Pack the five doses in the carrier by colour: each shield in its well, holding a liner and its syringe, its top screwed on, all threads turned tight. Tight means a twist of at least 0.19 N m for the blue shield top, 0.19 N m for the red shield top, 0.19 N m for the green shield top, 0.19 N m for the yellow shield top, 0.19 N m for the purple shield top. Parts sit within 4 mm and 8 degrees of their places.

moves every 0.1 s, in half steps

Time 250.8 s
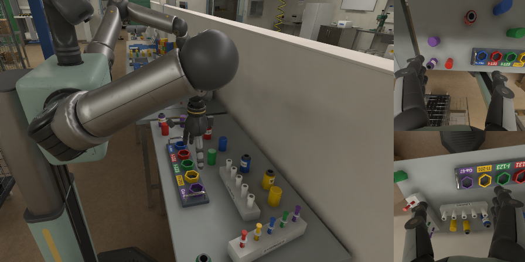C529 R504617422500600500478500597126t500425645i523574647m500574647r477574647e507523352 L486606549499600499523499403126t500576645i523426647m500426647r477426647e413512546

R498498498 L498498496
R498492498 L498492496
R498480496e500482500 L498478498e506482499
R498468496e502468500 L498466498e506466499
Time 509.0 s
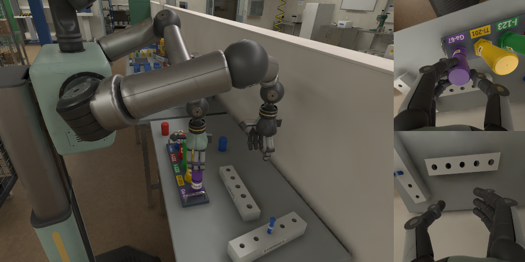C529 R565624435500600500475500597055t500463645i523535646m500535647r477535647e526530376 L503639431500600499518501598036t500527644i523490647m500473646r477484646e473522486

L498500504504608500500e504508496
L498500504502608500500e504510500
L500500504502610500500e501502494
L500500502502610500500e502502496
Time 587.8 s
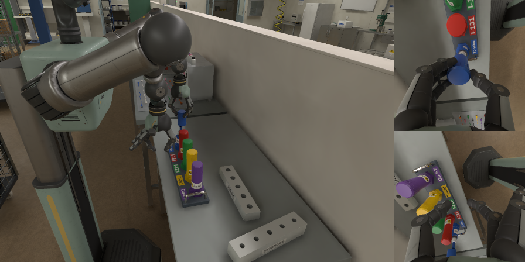C529 R470624437500600500400500501029t500476645i523601631m500523647r477603629e486518374 L484625514503600501400503501037t500527644i523487646m500472647r477484647e451525574

L485520493504500500500
L487526493
L492534495502500500500
L496536498
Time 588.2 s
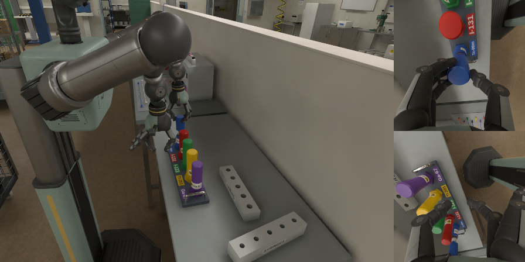C529 R470624437500600500400500501029t500476645i523601631m500523647r477603629e486518374 L482631513503600502400503501037t500527644i523487646m500472647r477484647e454528573

L498530500
L498520500
L498512498e507504493
L498510496e507502493
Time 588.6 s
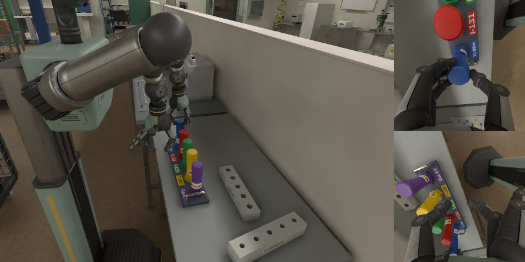C529 R470624437500600500400500501029t500476645i523601631m500523647r477603629e486518374 L482638513503600502400503501037t500527644i523487646m500472647r477484647e456531572

L498506498
L498504498
L498500498t500470488i500512496
hold
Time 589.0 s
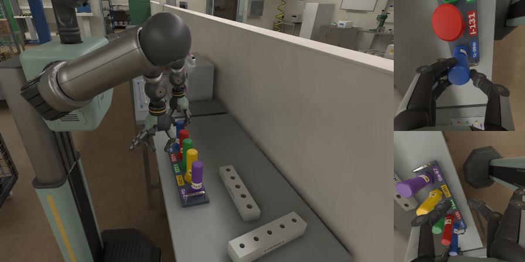C529 R470624437500600500400500501029t500476645i523601631m500523647r477603629e486518374 L482639513503600502400503501037t500527644i523487646m500472647r477484647e457532572

hold
L498498498500514500500
L498498498500532500500
L496498498500556500500
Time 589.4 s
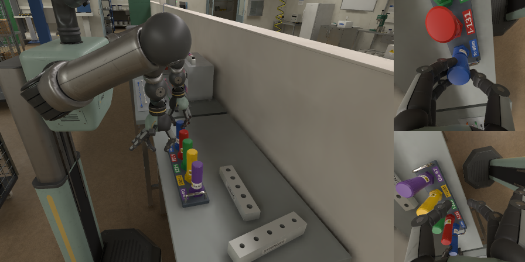C529 R470624437500600500400500501029t500476645i523601631m500523647r477603629e486518374 L482639513503600501402503518037t500527644i523487646m500472647r477484647e456532573

L496498500500578502500e496496500
L496498500502594502500
L496498498502602502500e500514502
L496498498502606504500
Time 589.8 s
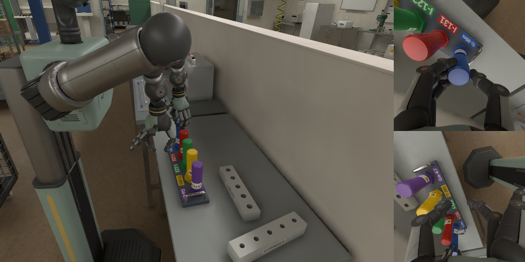C529 R470624437500600500400500501029t500476645i523601631m500523647r477603629e486519374 L482639513502600499436502577037t500527644i523487646m500472646r477485647e455533574

L498498500502610504500
L498498502504610502500
L498498500504610502500e509488487
L498498500504608502500
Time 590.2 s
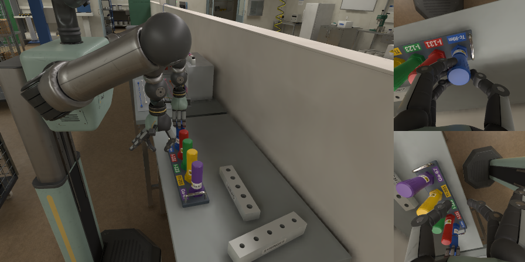C529 R470624437500600500400500501029t500476645i523601631m500523647r477603629e486518374 L482639514500600500512500599037t500527644i523487646m500473646r477485646e455532574

L498498500502610500500
L498498500502610500500e504508500
L500498502502608498500
L500498500502608498500
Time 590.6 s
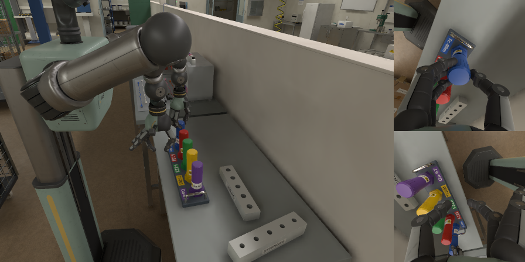C529 R470624437500600500400500501029t500476645i523601631m500523647r477603629e486518374 L483639514500600499581501559037t500527644i523487646m500473646r477485646e455533574

L500498498504608498500
L502496498504608498500e507490489
L502496498502610498500
L500496498502608498500
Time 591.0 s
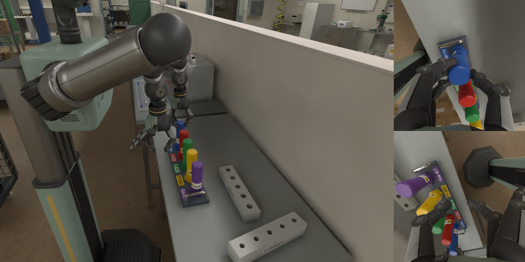C529 R470624437500600500400500501029t500476645i523601631m500523647r477603629e486519374 L483639514500600500598500482037t500528645i523487646m500473646r477485646e456532573

L500496498502610498500e502510502
L500496496502608498500
L500496496500610500500
L500496496500610500500e501490494
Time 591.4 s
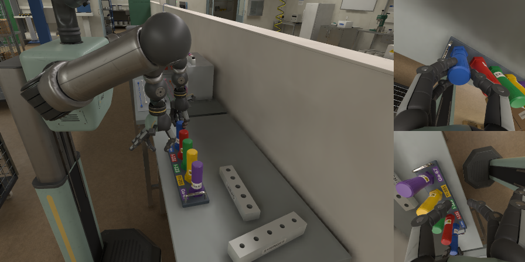C529 R470624437500600500400500501029t500476645i523601631m500523647r477603629e486518374 L483639514499600501555501416037t500528645i523487646m500473646r477485646e457533573

L500496496500610498500
L498496496500610498500
L498496496500608500500e500508504
L498496496500608500500
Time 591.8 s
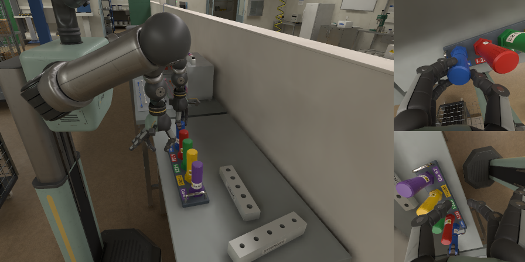C529 R470624437500600500400500501029t500476645i523601631m500523647r477603629e486518374 L483640513500600501477501403037t500528645i523487646m500473646r477485646e457532572

L496496496500606500500
L496496494500600500500
L496496496500590500500
L496496496498566500500
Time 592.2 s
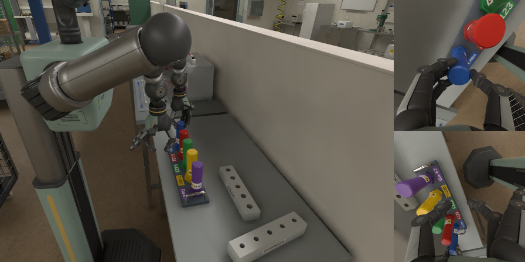C529 R470624437500600500400500501029t500476645i523601631m500523647r477603629e486518374 L483640513501600501420501440037t500527645i523487646m500473646r477485646e457532572

L496498496498542502500t500477492i500508497m500514496r500513495e500494498
L498498498500522502500t500492498i500503499m500505499r500505499
L498496500t500501500i500499500m500500501r500499500
L498496500m500499500
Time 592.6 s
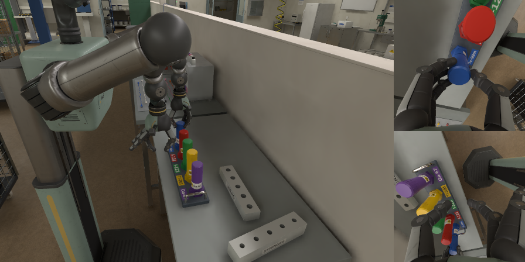C529 R470624437500600500400500501029t500476645i523601631m500523647r477603629e486518374 L483640513500600500412500452041t500530645i523486647m500471647r477483647e457531572

L498498500500498500500i500499500
L498498500500486500500t500500499i500499500m500499500r500500499
L496498500500470500500t500502500i500497500m500497500r500497500
L496498500500446500500t500506500i500490500m500494500r500491500
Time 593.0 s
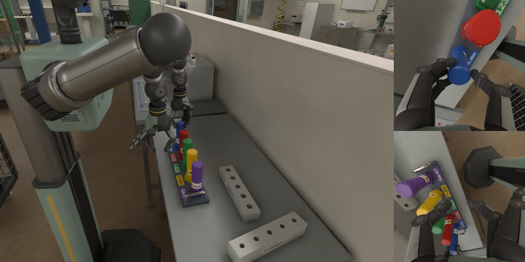C529 R470624437500600500400500501029t500476645i523601631m500523647r477603629e486518374 L483639513500600500421500439044t500531645i523484647m500469647r477481647e456532572

L496498500500424500500t500511500i500482500m500491500r500483500
L498498500500408500500t500509500i500478499r500484500e500506504
L500498498500398498500t500504500i500487500m500496500r500490500
L498498498500394498500m500500499r500497500
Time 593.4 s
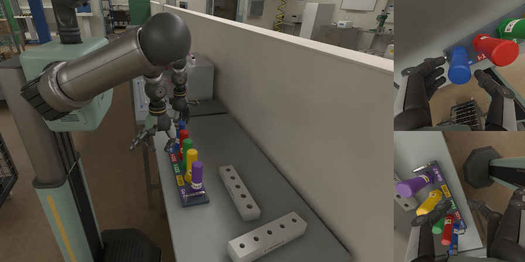C529 R470624437500600500400500501029t500476645i523601631m500523647r477603629e486519374 L483639513500600500479501402060t500539645i523465646m500462647r477465647e456533573

L496498498498394500500t500498500i500500501m500502500e500504500
L498498498498396500500i500501500
L500498498500394500500t500498500m500502500
L498500498500392500500
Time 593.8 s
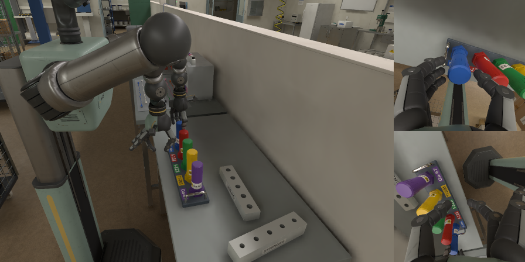C529 R470624437500600500400500501029t500476645i523601631m500523647r477603629e486518374 L483639513500600500554500416056t500538645i523465647m500464646r477465647e456535574

L498498498500392498500
L498498498500392498500m500501500e500506504
L498498498498394500500
L498498498498394500500
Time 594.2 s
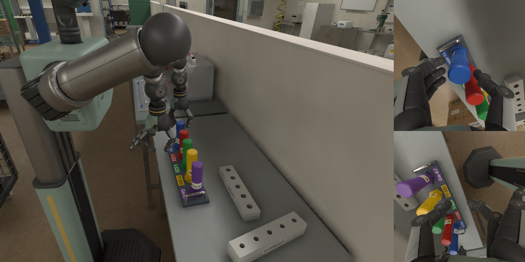C529 R470624437500600500400500501029t500476645i523601631m500523647r477603629e486518374 L483639513500600500598500480055t500537645i523465646m500465646r477465647e456537575

L498498498500394500500e504504498
L498500498500392500500
L498498498500394500500
L498498500500394500500e502506500
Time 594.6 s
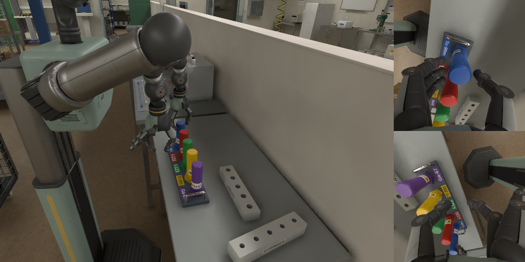C529 R470624437500600500400500501029t500476645i523601631m500523647r477603629e486518374 L483639513500600500583500556055t500537645i523465646m500465646r477465647e456539575

L498498498500394498500
L498500498498392498500
L496500498498394500500t500498500i500502500m500502500r500502500e498508504
L498498500498394500500t500495500i500505500m500505500r500505500
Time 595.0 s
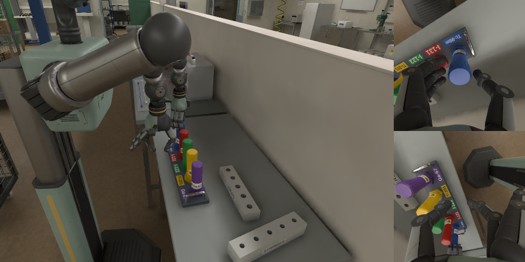C529 R470624437500600500400500501029t500476645i523601631m500523647r477603629e486519374 L482640513500600500527500596054t500537645i523466646m500465646r477465647e456540576

L498496498500394500500r500505500e502498500
L498498498500392500500t500495500i500505500m500505500r500505500e505486492
L498498498500394500500t500495500i500505500m500505500r500505500e503486494
L498498498498394500500t500495500i500505500m500505500r500505500
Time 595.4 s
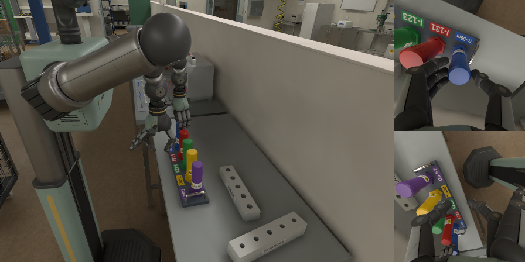C529 R470624437500600500400500501029t500476645i523601631m500523647r477603629e486519374 L483639513500600500443500582042t500531645i523472647m500471647r477472647e456539575

L498498498498394498500t500495500i500505500m500501500r500505500e500506500
L498498500500402500500t500501500i500505500m500499500r500505500
L498498498500414500500t500501500i500505500m500499500r500505500
L498500498500436500500i500505500r500505500
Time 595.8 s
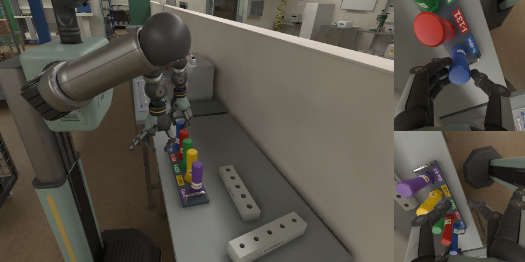C529 R470624437500600500400500501029t500476645i523601631m500523647r477603629e486518374 L483639513500600500404500527043t500531645i523478647m500470647r477478647e456540576

L498500498500458500500i500505500r500505500
L498500498500478500500i500505500r500505500
Li500505500r500505500
Li500505500r500506500
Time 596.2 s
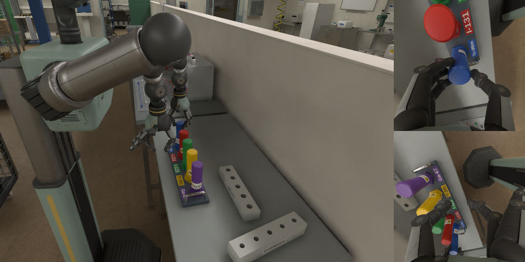C529 R470624437500600500400500501029t500476645i523601631m500523647r477603629e486518374 L483640513500600500401500513043t500531645i523484647m500470647r477483647e456541576

Li500505500r500501500
Li500506500
Li500506499
Li500507499
Li500507499
Li500507499
Li500508499
Lt500499500i500504499r500502500
Lt500487497i500509496m500507499r500507498
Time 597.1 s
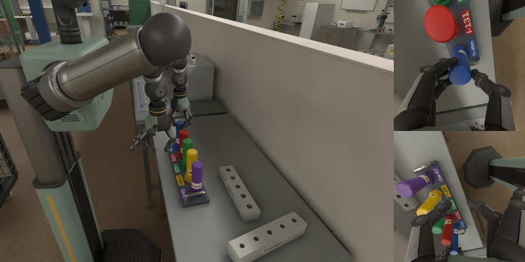C529 R470624437500600500400500501029t500476645i523601631m500523647r477603629e486518374 L483640513500600500401500514043t500531645i523488648m500470647r477484647e456541576

Lt500475492i500514493m500513497r500513495
Lt500468486i500519490m500516495r500517492
Lt500470487
Lt500470487i500521490m500516495r500518493
Li500521491
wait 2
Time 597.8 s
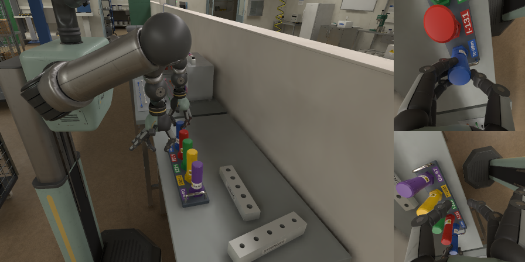C529 R470624437500600500400500501029t500476645i523601631m500523647r477603629e486518374 L483640513500600500401500514036t500528644i523489648m500474646r477485646e456541576

L498498500500514500500
L498498500500532500500e502492496
L496498500500554500500
L496498500502574500500
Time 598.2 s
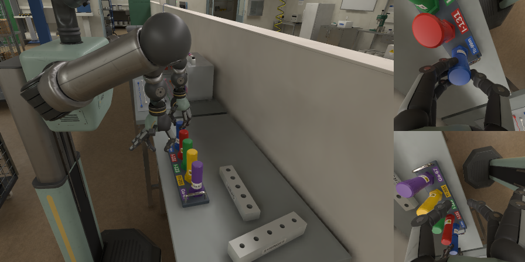C529 R470624437500600500400500501029t500476645i523601631m500523647r477603629e486518374 L483640513500600500409500542036t500528644i523489648m500474646r477486646e456540576

L498498500502590500500
L498498500502600500500e502492498
L498498500502604500500
L498498500502606500500e503488494
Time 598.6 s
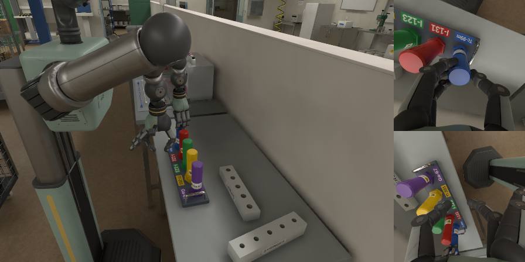C529 R470624437500600500400500501029t500476645i523601631m500523647r477603629e486518374 L482640513501600500462500592036t500528644i523489648m500474646r477486647e456539576

L500498500502606502500
L500498500502606500500
L500498500502604500500e502492498
L500498500502606500500
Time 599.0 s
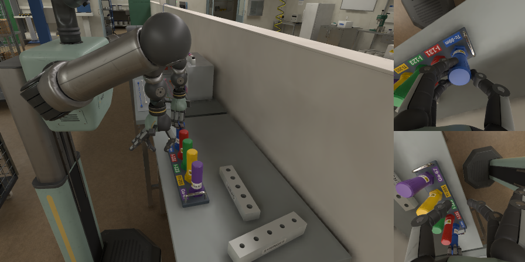C529 R470624437500600500400500501029t500476645i523601631m500523647r477603629e486518374 L482640514500600500538500592036t500528644i523489648m500474646r477486647e456537575

L502498500502606500500e503486494
L502498500502606500500
L502498498502604498500
L502498498502606498500
